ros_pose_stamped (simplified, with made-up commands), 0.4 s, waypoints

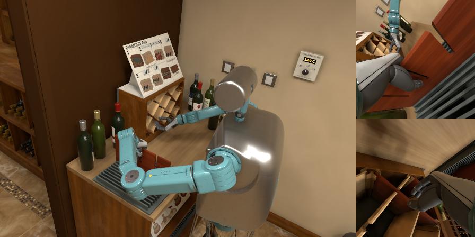R 546 -372 146, 97 -23 1, 16 66 -73, 18, tips 15 31 124, 21 63 125, 4 63 125. L 493 -21 137, 16 -3 -99, 18 98 -1, 7, tips 15 -35 124, 21 -56 126, 4 -57 125. Base. Camera -20 944 1053, 27 -81 -52, -92 -37 10
right_pose: {position: {x: 0.5458, y: -0.3721, z: 0.1458}, orientation: {x: -0.202, y: 0.676, z: -0.356, w: 0.613}}
right_gripper: {position: 0.0175}
right_thumb: {thumb_x: 0.0154, thumb_y: 0.0306, thumb_z: 0.1242}
right_index: {index_x: 0.0207, index_y: 0.0628, index_z: 0.1253}
right_middle: {middle_x: 0.0043, middle_y: 0.0634, middle_z: 0.1249}
left_pose: {position: {x: 0.4927, y: -0.0208, z: 0.1368}, orientation: {x: 0.089, y: 0.993, z: -0.010, w: 0.079}}
left_gripper: {position: 0.0071}
left_thumb: {thumb_x: 0.0154, thumb_y: -0.0347, thumb_z: 0.1243}
left_index: {index_x: 0.0212, index_y: -0.0563, index_z: 0.1261}
left_middle: {middle_x: 0.0041, middle_y: -0.0573, middle_z: 0.1251}
base: {forward: 0.0000, left: 0.0000, turn_left: 0.000}

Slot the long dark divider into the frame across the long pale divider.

right_pose: {position: {x: 0.5461, y: -0.3720, z: 0.1459}, orientation: {x: -0.202, y: 0.676, z: -0.356, w: 0.613}}
right_gripper: {position: 0.0177}
right_thumb: {thumb_x: 0.0155, thumb_y: 0.0303, thumb_z: 0.1242}
right_index: {index_x: 0.0207, index_y: 0.0629, index_z: 0.1253}
right_middle: {middle_x: 0.0044, middle_y: 0.0635, middle_z: 0.1249}
left_gripper: {position: 0.0000}
left_thumb: {thumb_x: 0.0153, thumb_y: -0.0399, thumb_z: 0.1227}
left_index: {index_x: 0.0214, index_y: -0.0502, index_z: 0.1237}
left_middle: {middle_x: 0.0041, middle_y: -0.0555, middle_z: 0.1244}
base: {forward: 0.0001, left: 0.0000, turn_left: 0.000}
